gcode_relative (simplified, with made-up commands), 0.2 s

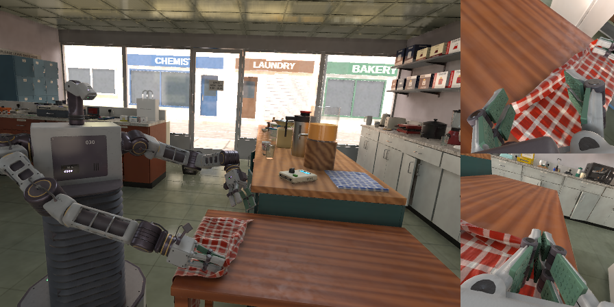R 803 284 788, 57 76 -31, 79 -61 -7, 3. L 592 537 854, 73 -14 -67, 20 -89 40, 90. Camera 1437 -129 1295, -80 56 -21, 56 83 5

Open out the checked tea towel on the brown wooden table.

T1 G91 G1 X-0.3 Y-0.3 Z0.2 A0.0 B0.0 C0.0 S0.0
T2 G91 G1 X-11.3 Y-25.3 Z-1.0 A3.0 B-4.3 C-4.2 S90.0
